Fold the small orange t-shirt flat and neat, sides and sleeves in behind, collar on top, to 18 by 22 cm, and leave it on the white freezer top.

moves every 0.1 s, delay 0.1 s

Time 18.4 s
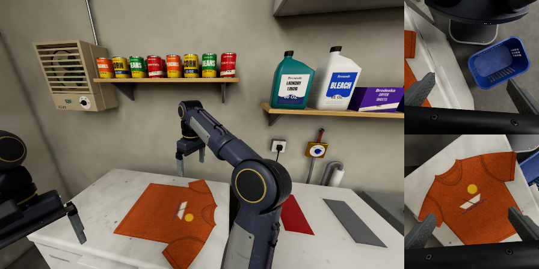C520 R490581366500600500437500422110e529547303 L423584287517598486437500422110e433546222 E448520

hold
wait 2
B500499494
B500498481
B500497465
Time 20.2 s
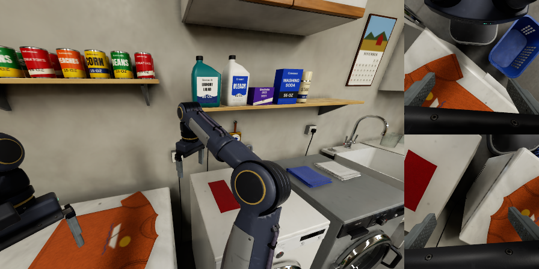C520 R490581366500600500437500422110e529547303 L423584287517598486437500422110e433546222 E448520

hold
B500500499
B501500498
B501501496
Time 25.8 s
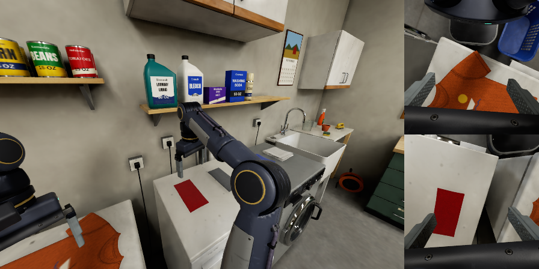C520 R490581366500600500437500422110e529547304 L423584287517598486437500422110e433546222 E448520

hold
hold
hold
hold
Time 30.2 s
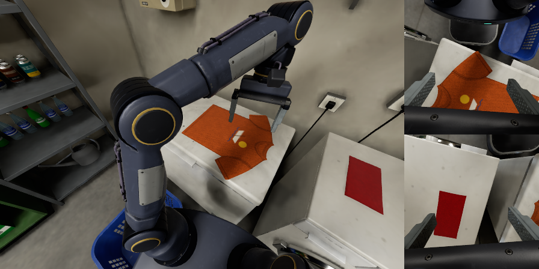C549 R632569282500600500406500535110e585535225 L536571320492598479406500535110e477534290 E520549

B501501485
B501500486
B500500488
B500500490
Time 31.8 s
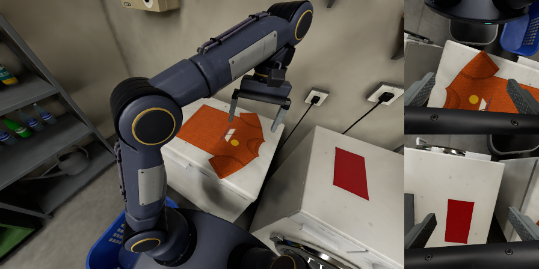C549 R632569282500600500406500535110e585535225 L536571320492598479406500535110e477534290 E520549

B500500494
B500500494
B501501493
B501501493
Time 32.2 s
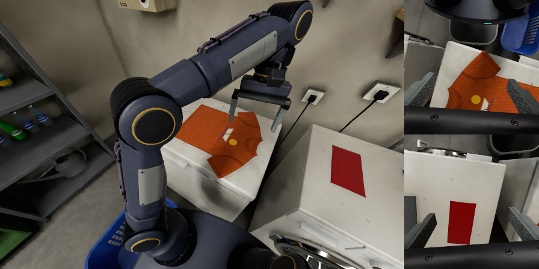C549 R632569282500600500406500535110e585535225 L536571320492598479406500535110e477534290 E520549

B500500492
B500500492
B500500492
B501501492
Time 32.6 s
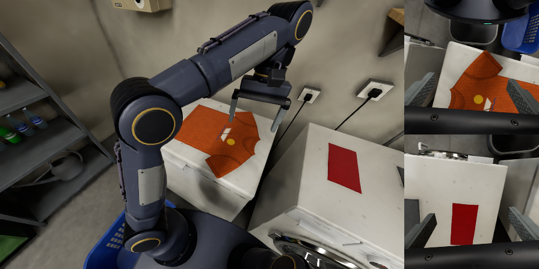C549 R632569282500600500406500535110e585535225 L536571320492598479406500535110e477534290 E520549

B501501491
B500500491
B500499507
B499499521
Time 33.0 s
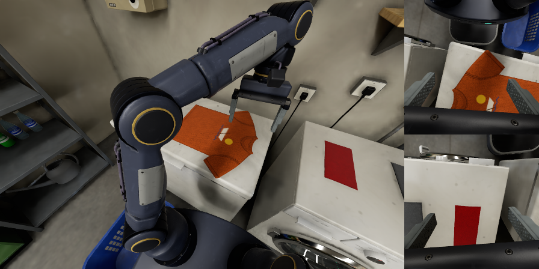C549 R632569282500600500406500535110e585535225 L536571320492598479406500535110e477534291 E520549

B499500521
hold
hold
hold
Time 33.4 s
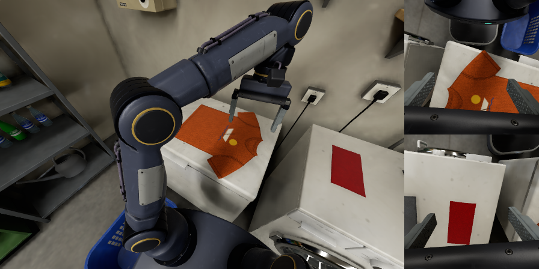C549 R632569282500600500406500535110e585535225 L536571320493598479406500535110e477534290 E520549

hold
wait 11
B500500503
B500500507
B500500509
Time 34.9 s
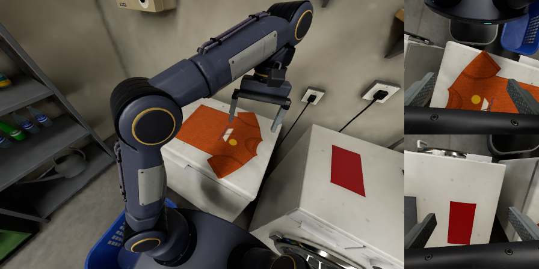C549 R632569282500600500406500535110e585535225 L536571320492598479406500535110e477534290 E520549

B499499507
B500500499
hold
Re499495499 Le499495500
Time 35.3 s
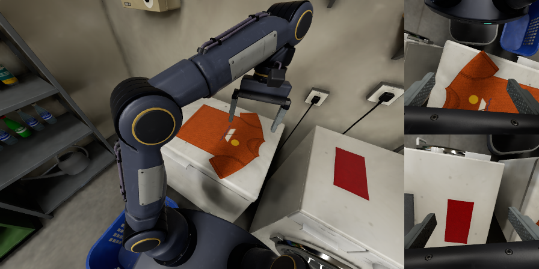C549 R632569282500600500406500535110e585535225 L536571320492598479406500535110e477534290 E520549

R498500500e498490498 L498501500e497490500
Re497485497 Le496485499
Re497484497 Le497484499
Re497481497 Le497481499
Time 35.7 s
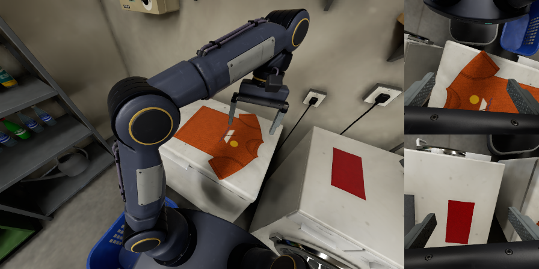C549 R632573282500600500406500535110e584533223 L536576320492598479406500535110e476533290 E520549

Re497480497 Le497480500
Re498479497 Le497479500
Re498479498 Le498479501
Re498479498 Le498479501
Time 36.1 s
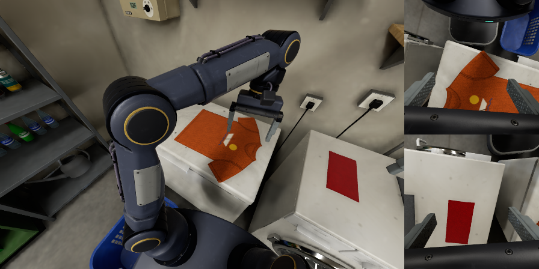C549 R632581282500600500406500535110e583533222 L536584320492597479406500535110e474532290 E520549

Re499479499 L499499499e499479501
Re499481499 Le500481501
R499499499e500483500 Le500484501
Re500486500 Le500486501
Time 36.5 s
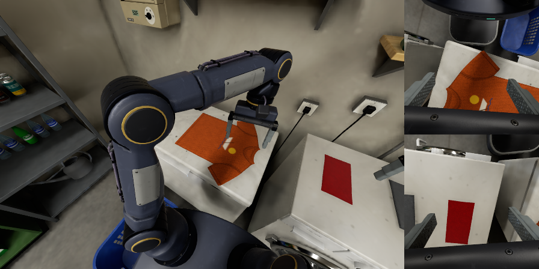C549 R632590282500600500406500535110e582533222 L536592320492597479406500535110e474532290 E520549

Re500490500 Le500490501
L499498500
R498498499
hold
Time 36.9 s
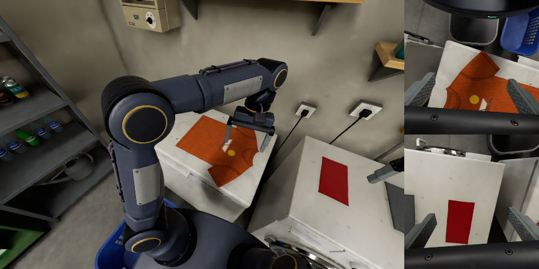C549 R632593282500600500406500535110e582534222 L536596320492598479406500535110e474533290 E520549

L498499499
hold
hold
R494501503500498500500 L495502503500503499500
R489504507500495500496 L490506508500506499496
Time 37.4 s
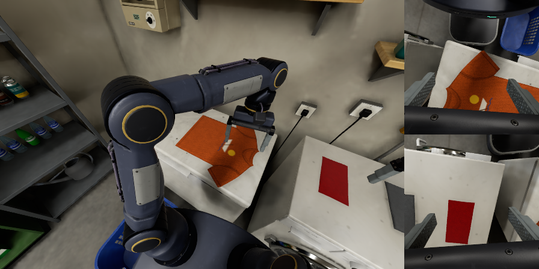C549 R632593282500600500406500535110e582534222 L536596320492598479406500535110e474533291 E520549

R485506509500493500500 L487508511501508499500
R484506510500493500493 L487509512501509499493
R483507510500493500500 L486510512501510499500
R482508511500492500500 L485511514500511498500
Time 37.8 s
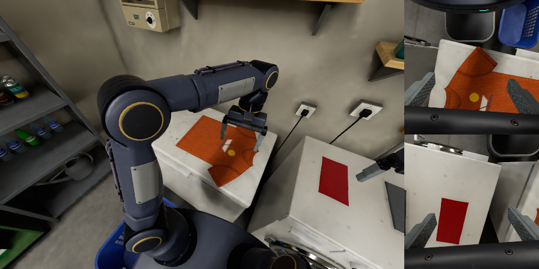C549 R626596286500600499403500526110e582534222 L531599325491598481411501546106e471534292 E520549

R480509512501491500500 L483511515500512498497
R479509514501490500500 L482512516501512498493
R478509514500490500493 L482513517501513498500
R477511515500489500490 L482514518501514498497
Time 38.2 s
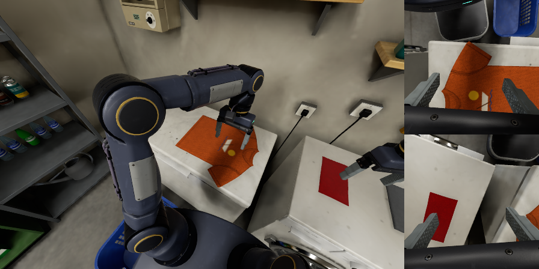C549 R618600292500600500401500512097e583534223 L524605332491598483421503561096e468534295 E520549

R476512515500489500500 L481515519501514498500
R475512516500489500495 L480516520501514498495
R474513516500488500500 L479516520501515498500
R474514517501488500496 L478516520501516498496
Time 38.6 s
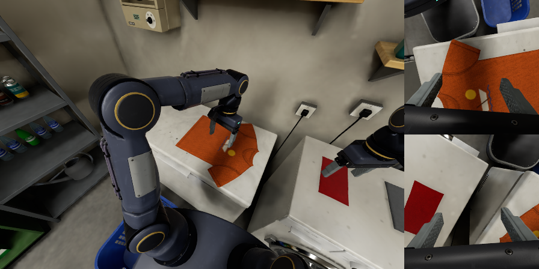C549 R608606299500600499400500496088e585535226 L517612341491599486436505577088e465535298 E520549

R473515517501487500500 L478516521502516498500
R474515518500487500496 L479516522502516498496
R473517518500487500500 L478517522501517498500
R472518518500487500496 L477518522501517498496
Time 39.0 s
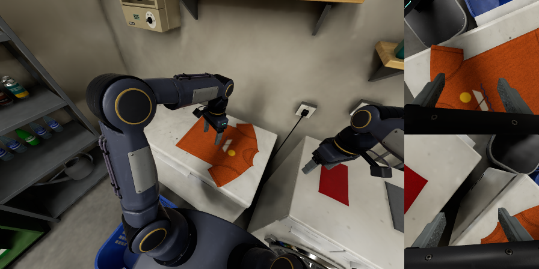C549 R597613307500600499403500476080e589536232 L508619350491599490457505590080e462536302 E520549

R472518518501487500500 L477517522501517497500
R473517518501488500495 L478517522501516497495
R473518518500487500500 L478517522501516498500
R472520518500487501497 L478517522501517498497e497504512
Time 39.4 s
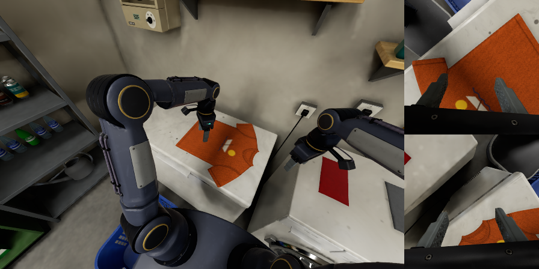C549 R586621315500600500409500458071e592539242 L498627360492599493480506598071e460539306 E520549

R474520517501488501500 L480516521501516498500
R474520517501488500496 L479517521502516498496
R474519517500488500500 L479517520502516498500
R475519516500488500496 L480515520501515498496
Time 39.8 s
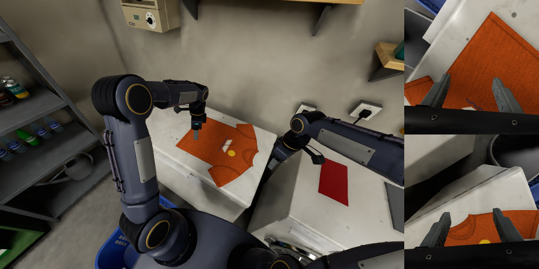C549 R575630323500600500418500442064e594543255 L489635369494600496505505600064e457542311 E520549

R477519515501489500500e503513528 L482514519501514498500
R478518515501489500497 L482514518501514498497
R479517514500490500500 L483513516501513498500
R479517513500490500497 L484513516501513498497
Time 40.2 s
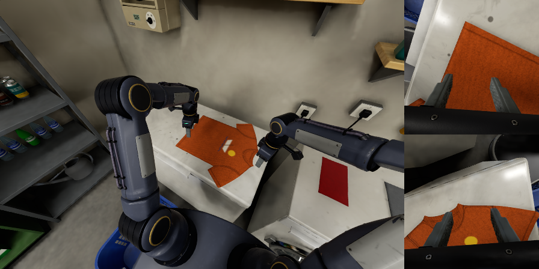C549 R565638330500600500429500429057e595548266 L482642377496600497526503597057e455546317 E520549

R481516512501491500500 L485512515501512498500
R482515511501491500500 L486511514501511499500
R484513510500492500500 L488509513501510499500
R486513510500493500496 L489509511501509499496
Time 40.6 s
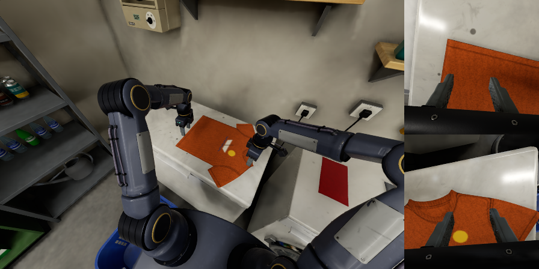C549 R557646335500600500440500420054e593553276 L476647384498600499542502591054e452550321 E520549

R487511509500494500500 L489508510501508499500
R488510507501494501500 L490507509500507499500
R493505503 L495504505500504499500
R498501500500499500500
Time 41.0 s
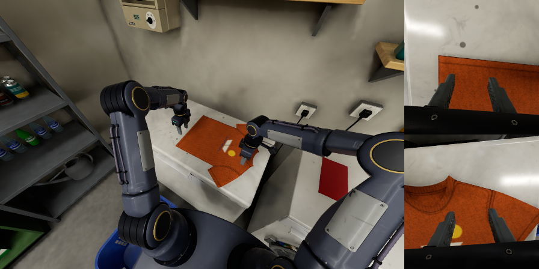C549 R552651339500600500447500415050e591556281 L471651389500600499552501585050e450553324 E520549

R500499499
hold
hold
hold
R501499498 L501499499
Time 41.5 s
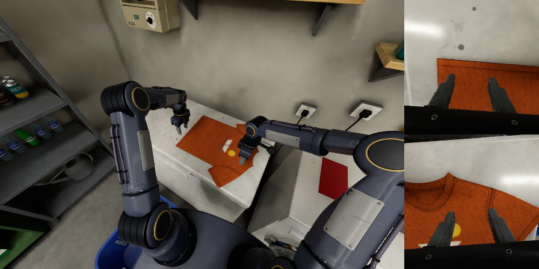C549 R552651339500600500447500415050e591556281 L471651389500600499552500585050e450553324 E520549

L502499499
R501499498
hold
hold
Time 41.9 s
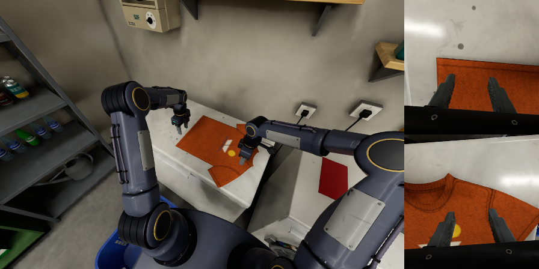C549 R552650339500600500447500415050e591556281 L472651389500600500552500585050e450553324 E520549

R500499499
R501501499 L500501498
R501505499 L501505499
R502510499 L501510499
R503514499 L501513499
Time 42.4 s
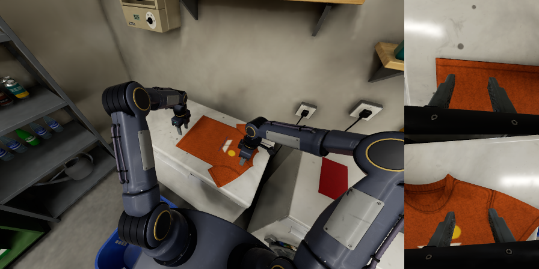C549 R552653339500600500447500415050e591557282 L472653389500600500552500585050e450554325 E520549

R504517498 L501516499500501500500
R504517498 L501517500
R504518499 L501517499
R504517499 L501516499501500500500
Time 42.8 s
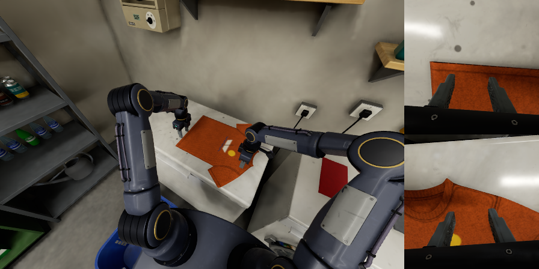C549 R554660339500600500447500415050e592560284 L472661389500600499553500585050e451557328 E520549

R504515499 L501514499
R503513498 L502512499
R502509499 L501509499
R501504499
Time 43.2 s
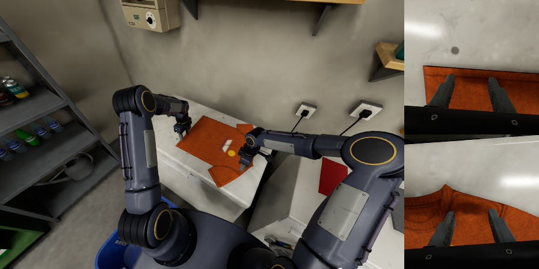C549 R555666338500600500447500415050e592562286 L473666389500600500553500585050e452559330 E520549

L500500499
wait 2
L500500499
R500501499 L500501499
R500502499 L500502499
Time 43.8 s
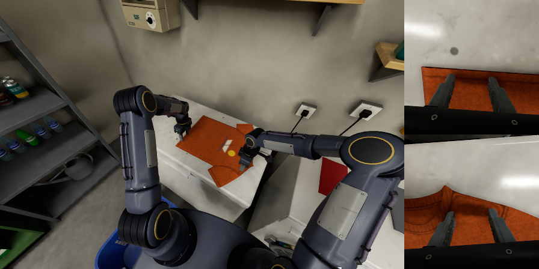C549 R555667338500600500447500415050e592562286 L473667389500600500553500585050e452560330 E520549

R500502499 L500502499
R500502499 L500502499
R500503499 L500502499
R501503499 L500502499
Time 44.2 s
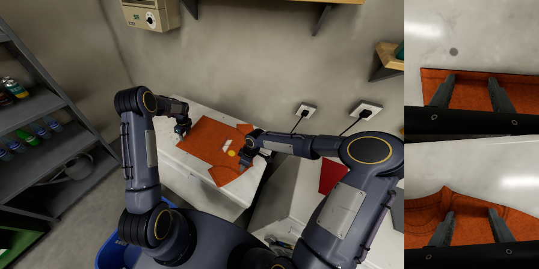C549 R555668338500600500447500415050e592563287 L473668389500600500553500585050e452560331 E520549

R501502499 L500502499
R500502499 L500502499
R500502499 L500502499
R500503499 L500503499
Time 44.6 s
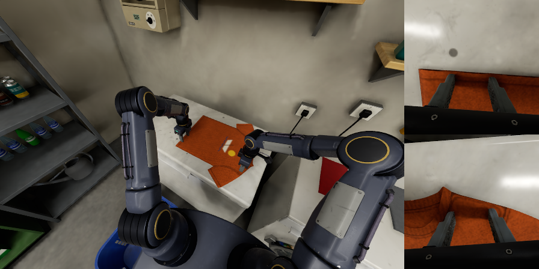C549 R555669339500600500447500415050e592563288 L473669389500600500553500585050e452561332 E520549

hold
R500502499500499500500
hold
R500502499500500500500
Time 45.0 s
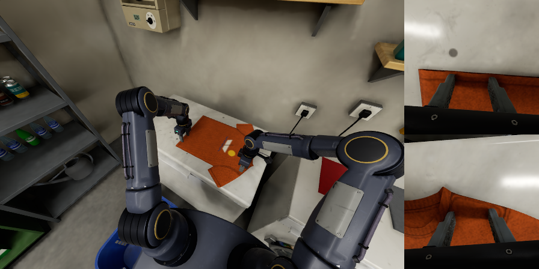C549 R555669339500600500448500415050e592563288 L473669390500600500553500585050e452561332 E520549

hold
hold
R500502499500500500493 L500502499500500500493
hold
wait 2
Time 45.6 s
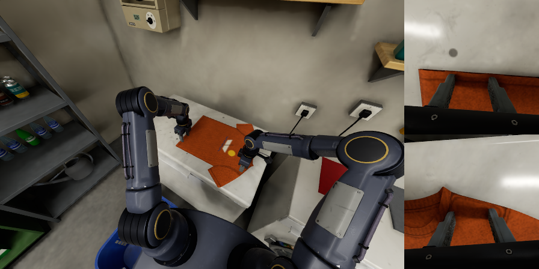C549 R555669339500600500447501415043e592563288 L473669390500600500553500585043e452561332 E520549

hold
hold
R500502498500500500496 L500501499500500500495
hold
L500502499
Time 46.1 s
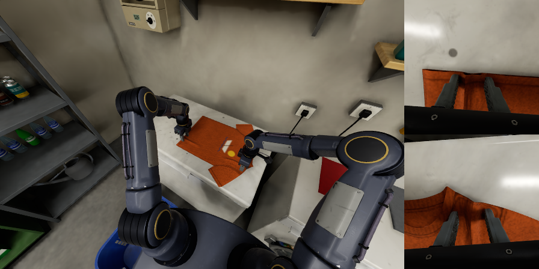C549 R555669339500600501447501415039e592563288 L473669390500600500553500585038e452561332 E520549

hold
R500502499500500500494 L500502498500500500495
hold
hold
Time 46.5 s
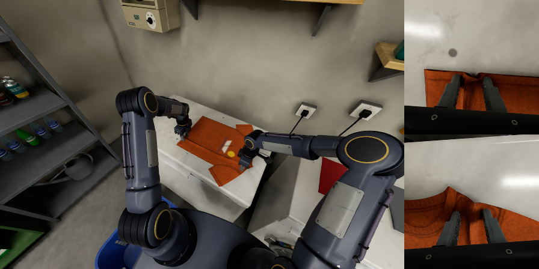C549 R555669339500600501447501415034e592563288 L473669390500600500553500585033e452561332 E520549

hold
R500502498500500500495 L500502499500500500495
hold
hold
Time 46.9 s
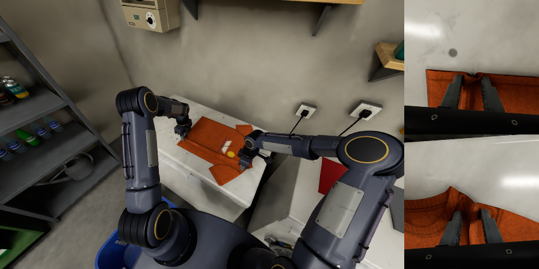C549 R555669339500600501447501415029e592563288 L473669390500600501553500585028e452561332 E520549

hold
R500502499499500500495 L500502498500500500495
hold
hold
hold
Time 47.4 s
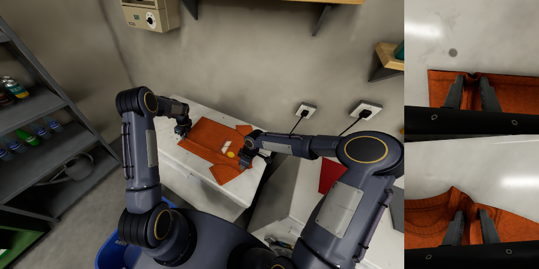C549 R555669339500600500447500415024e592563288 L473669390500600501553500585023e452561332 E520549

R500502498500500500495 L500502499499500500495
hold
hold
hold
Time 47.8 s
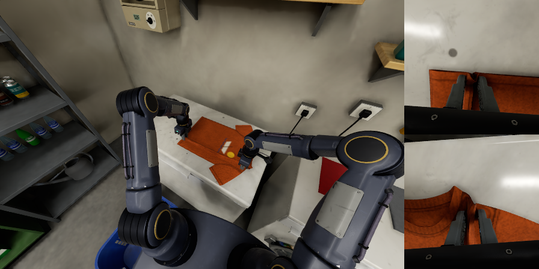C549 R555669339500600500447501415019e592563288 L473669390500600500553500585019e452561332 E520549

R501502499500500500494 L500502498500500500494
hold
hold
R500503498
R500502498500500500497 L500502499500500500496
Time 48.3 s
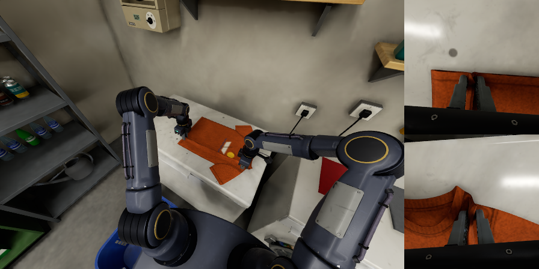C549 R555669339500600500447501415013e592563288 L473669390500600500553500585013e452561332 E520549

R500502498500500500505
R501502499500500500490
hold
R500503498499500500506
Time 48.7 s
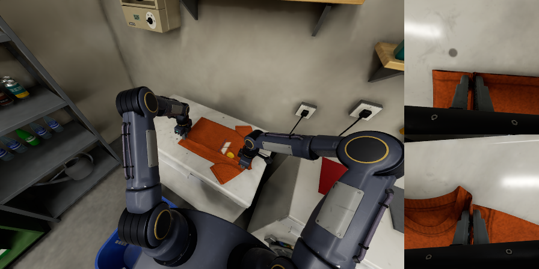C549 R555669339500600501447501415004e592563288 L473669390500600500553500585009e452561332 E520549

hold
R500502498
hold
R501502499500500500497 L500503499500500499497
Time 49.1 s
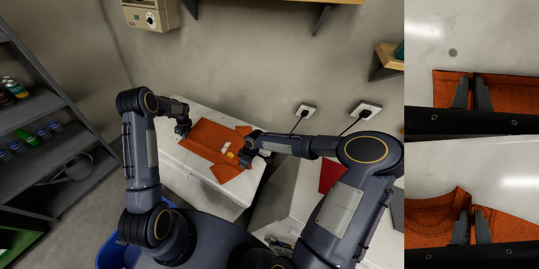C549 R555669339500600500447500415009e592563288 L473669390500600500553500585009e452561332 E520549

L500502499
L500502499500500500500
L500502499500500500503
hold
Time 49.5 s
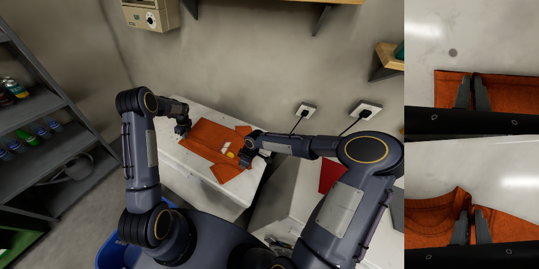C549 R555669339500600500448501415005e592563288 L473669390500600500553500585004e452561332 E520549

R500499499 L500499499
hold
R500500499
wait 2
L500500499500500500495
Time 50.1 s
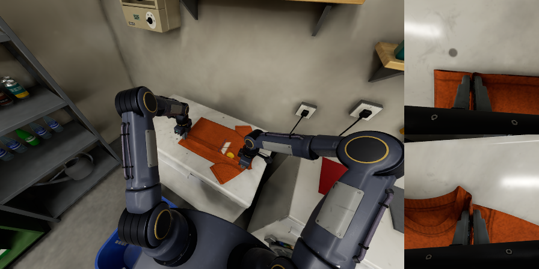C549 R555669339500600500447500415005e592563287 L473669389500600500553500585005e452561331 E520549

hold
hold
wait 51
R500496499 L500495499
R500491499 L500491499
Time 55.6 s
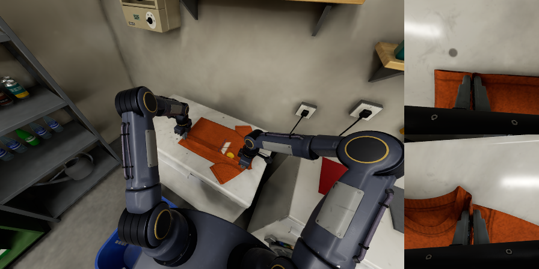C549 R555669339500600500447500415005e592563287 L473669389500600500553500585003e452560331 E520549

R500488499 L500487499500499501500
R501487499 L500486499
R501485499 L500485500
R501484499 L501483500
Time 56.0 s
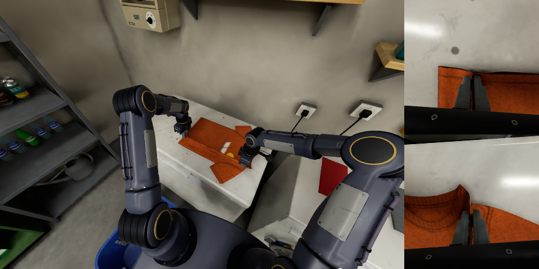C549 R555664339500600500447500415005e592560285 L473664389500600500552500585003e452558329 E520549

R501483499 L500481499
R501481499 L500480498
R500480498 L500480498
R500479498 L499479498
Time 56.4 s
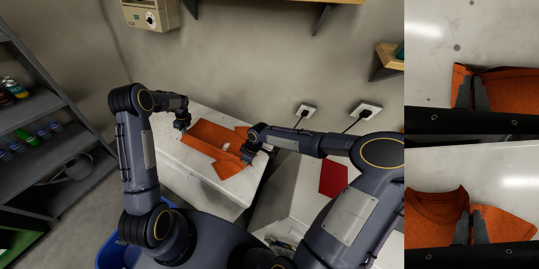C549 R555656339500600500447500415005e592557281 L473656389500600500552500585003e451555326 E520549

R500478498 L499477497
R500477497 L499475497
R499476496 L498474496
R499475495 L498474495
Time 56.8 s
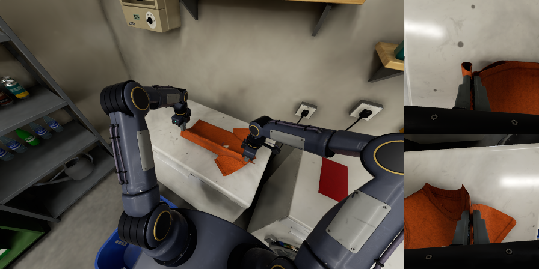C549 R555647338500600500447500415005e591553277 L472646389500600500552500585003e450551322 E520549

R498474495 L497473494
R498473494 L497473493
R498473493 L496473492
R497473492 L496473491
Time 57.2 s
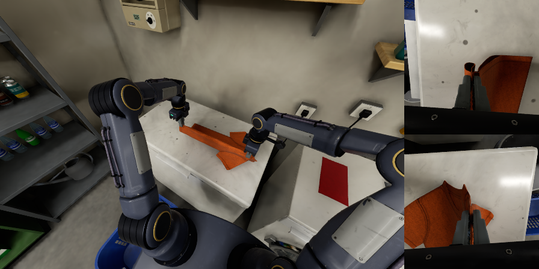C549 R554636336500600500447500415005e591549271 L471635386500600500552500585003e448547316 E520549

R496473491 L495472489
R496474490 L494473488
R496473490 L494473487
R495473489e500494488 L493473487
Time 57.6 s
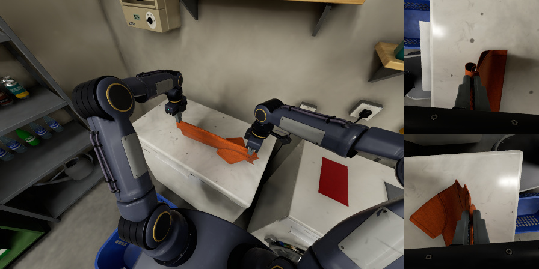C549 R553625333500600500447500415005e589544266 L469624382500600500552500585003e445542309 E520549

R494474487 L492473485
R494475486 L492474484
R493475486 L492475484
R492476485 L491477484
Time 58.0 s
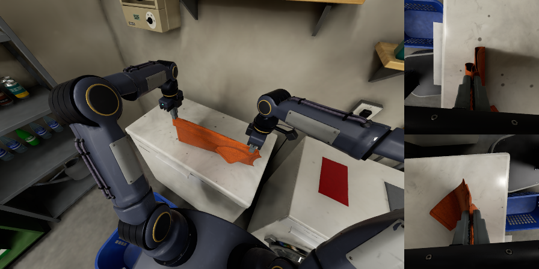C549 R550613328500600500447501415005e588541260 L466612376500600500552500585003e442539302 E520549

R492477485 L491478483
R492478484 L491478481
R492480483 L491479481
R492480483 L490480482
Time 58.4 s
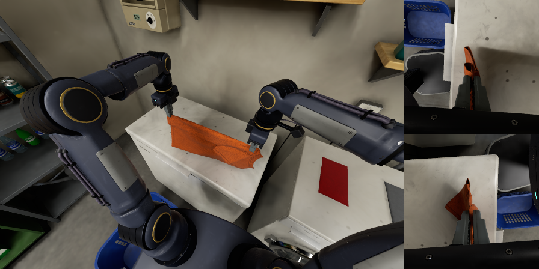C549 R547604322500600500447501415005e587538254 L462603369500600500552500585003e439536293 E520549

R492481483 L490481482
R492482483 L490483482
R492483483 L491484482
R492484484 L491484482
